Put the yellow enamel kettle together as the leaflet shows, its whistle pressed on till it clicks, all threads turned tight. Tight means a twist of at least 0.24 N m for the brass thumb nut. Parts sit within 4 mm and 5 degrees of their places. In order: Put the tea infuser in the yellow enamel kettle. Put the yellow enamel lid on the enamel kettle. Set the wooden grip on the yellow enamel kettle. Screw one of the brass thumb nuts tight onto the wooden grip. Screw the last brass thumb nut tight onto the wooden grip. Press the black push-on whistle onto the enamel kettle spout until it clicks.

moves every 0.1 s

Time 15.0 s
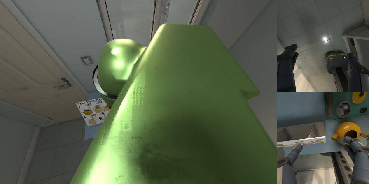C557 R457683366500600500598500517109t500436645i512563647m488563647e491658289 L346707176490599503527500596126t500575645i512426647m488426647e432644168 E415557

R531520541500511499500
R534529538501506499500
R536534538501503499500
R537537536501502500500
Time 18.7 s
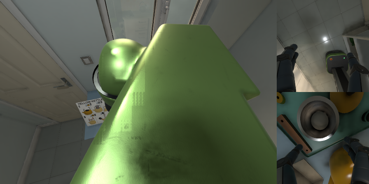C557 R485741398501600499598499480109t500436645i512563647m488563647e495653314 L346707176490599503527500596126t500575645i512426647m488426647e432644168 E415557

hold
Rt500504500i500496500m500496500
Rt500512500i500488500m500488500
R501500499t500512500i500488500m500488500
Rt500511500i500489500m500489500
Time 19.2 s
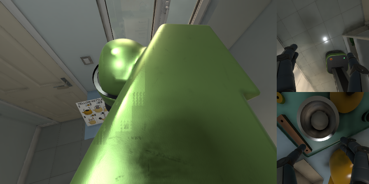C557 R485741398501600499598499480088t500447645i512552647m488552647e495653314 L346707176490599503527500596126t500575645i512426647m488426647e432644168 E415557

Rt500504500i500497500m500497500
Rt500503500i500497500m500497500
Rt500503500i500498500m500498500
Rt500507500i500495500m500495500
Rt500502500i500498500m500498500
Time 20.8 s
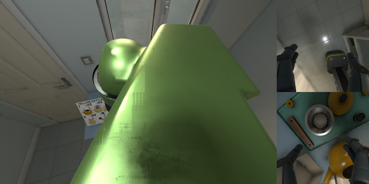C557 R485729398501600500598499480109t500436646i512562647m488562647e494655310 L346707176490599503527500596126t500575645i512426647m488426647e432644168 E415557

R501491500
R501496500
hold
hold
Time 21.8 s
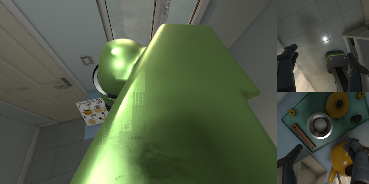C557 R486726404501600500595499470109t500436646i512563647m488562647e495653314 L346707176490599503527500596126t500575645i512426647m488426647e432644168 E415557

R504499527500514501500
R503499520500511500500
R503498512
R502499505501503500500
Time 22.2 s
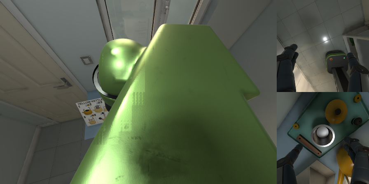C557 R486726411501600499590499457109t500436646i512563647m488562647e495651321 L346707176490599503527500596126t500575645i512426647m488426647e432644168 E415557

hold
hold
hold
hold
hold
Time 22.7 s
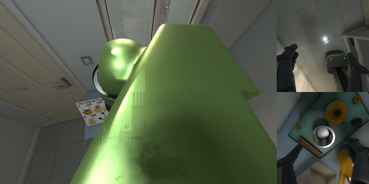C557 R487726413501600500590499456109t500436646i512563647m488562647e495651321 L346707176490599503527500596126t500575645i512426647m488426647e432644168 E415557

R500508499
R500518498
R501525498499501500500
R501526499
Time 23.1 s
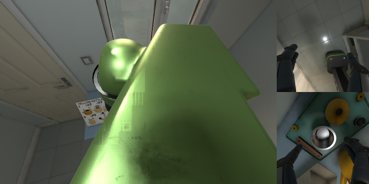C557 R487730412501600500590499456109t500436646i512563647m488562647e495650323 L346707176490599503527500596126t500575645i512426647m488426647e432644168 E415557

R501524499
R501520499
R501514499
R501509499
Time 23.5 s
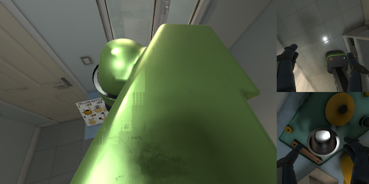C557 R487739412501600499589499455109t500436646i512563647m488562647e496648326 L346707176490599503527500596126t500575645i512426647m488426647e432644168 E415557

R501504499
hold
R501500499
Rt500504500i500496500m500497500
Rt500512500i500488500m500489500
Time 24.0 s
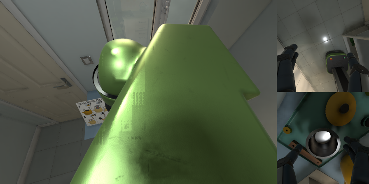C557 R487741412501600499589499455108t500437646i512562647m488562647e496648327 L346707176490599503527500596126t500575645i512426647m488426647e432644168 E415557

Ri500488500m500489500
Rt500511500i500489500m500489500
Rt500502500i500498500m500499500
Rt500505500i500496500m500497500
Rt500506500i500495500m500496500
Rt500507500i500494500m500495500
Rt500507500i500493500m500494500
Rt500507500
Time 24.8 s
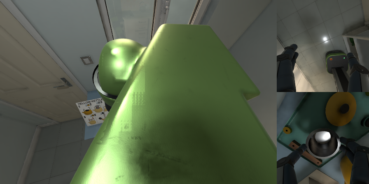C557 R487741412501600499589499455084t500449645i512550646m488550647e496648327 L346707176490599503527500596126t500575645i512426647m488426647e432644168 E415557

Ri500493500
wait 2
R501494499
R501486499
R501475499
R500465499
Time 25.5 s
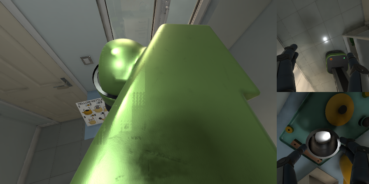C557 R487736412501600499589499455084t500449645i512550646m488550647e496649324 L346707176490599503527500596126t500575645i512426647m488426647e432644168 E415557

R501455498
R502449497500501500500
R506448491500504500500
R510451485500509500500
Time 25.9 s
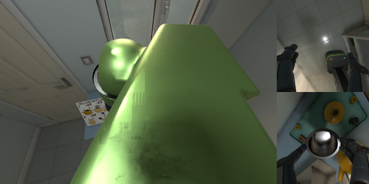C557 R487720411501600500588499453084t500449645i512550646m488550647e495652318 L346707176490599503527500596126t500575645i512426647m488426647e432644168 E415557

R515457476500514500500
R519463470500517500500
R522466466499519500500
R523468464499521500500
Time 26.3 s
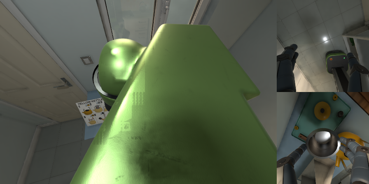C557 R493705402501600500578499437084t500449645i512550646m488550647e495656306 L346707176490599503527500596126t500575645i512426647m488426647e432644168 E415557

R523468464499521500500
R523469465500521500500
R522473468500519500500
R519478472500517500500
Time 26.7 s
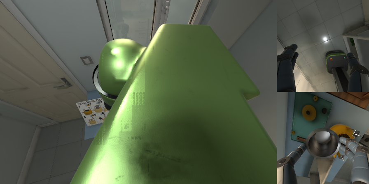C557 R500695391500600500561500421084t500449645i512550646m488550647e494658294 L346707176490599503527500596126t500575645i512426647m488426647e432644168 E415557

R514486479499513500500
R509493486499508500500
R505498493499504500500
R503499497
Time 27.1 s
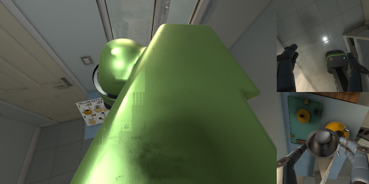C557 R505691384500600499548499413084t500449645i512550646m488550647e493658289 L346707176490599503527500596126t500575645i512426647m488426647e432644168 E415557

hold
hold
hold
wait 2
R501501483
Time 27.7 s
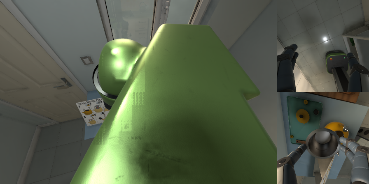C557 R505691384500600499548499412084t500449645i512550646m488550647e493658289 L346707176490599503527500596126t500575645i512426647m488426647e432644168 E415557

R501502465
R502503448
R502505443
R501514449
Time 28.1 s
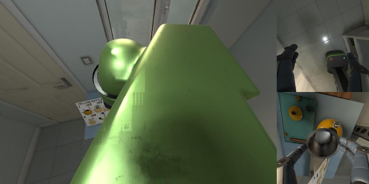C557 R505692369500600499548499412084t500449645i512550646m488550647e489658274 L346707176490599503527500596126t500575645i512426647m488426647e432644168 E415557

R501526462499500500500
R501539479
R502549492
R502553498
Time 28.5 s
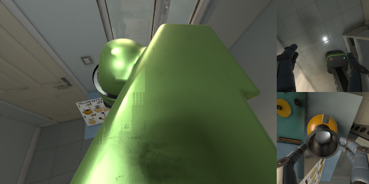C557 R505704359500600498548499412084t500449645i512550646m488550647e485656264 L346707176490599503527500596126t500575645i512426647m488426647e432644169 E415557

R501553500
R501549499
R501543499
R501532499
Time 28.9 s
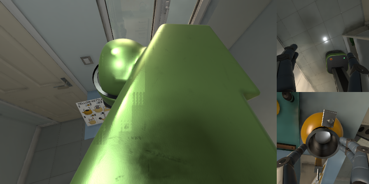C557 R505721359500600498548498412084t500449645i512550646m488550647e485656264 L346707176490599503527500596126t500575645i512426647m488426647e432644168 E415557

R501522500
R501511500
hold
hold
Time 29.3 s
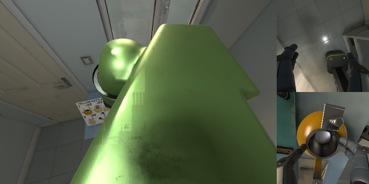C557 R505728359500600498548498412084t500449645i512550646m488550647e485656265 L346707176490599503527500596126t500575645i512426647m488426647e432644168 E415557

hold
hold
R501500500
R501500501
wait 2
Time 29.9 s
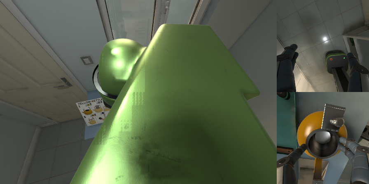C557 R505728359500600498548498412084t500449645i512550646m488550647e485656265 L346707176490599503527500596126t500575645i512426647m488426647e432644168 E415557

R501500500
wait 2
R501501500
R501503500
R501504500
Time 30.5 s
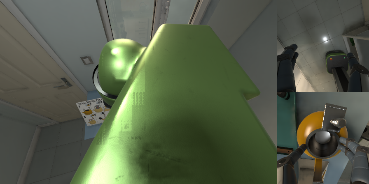C557 R505729359500600498548498412084t500449645i512550646m488550647e485656265 L346707176490599503527500596126t500575645i512426647m488426647e432644168 E415557

R501505500
R501505500
R501505500
R501504499
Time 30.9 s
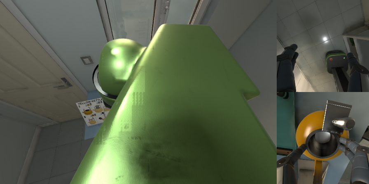C557 R505731359500600498548499412084t500449645i512550646m488550647e485656266 L346707176490599503527500596126t500575645i512426647m488426647e432644168 E415557

L501499500
R501500500
R501499500
hold
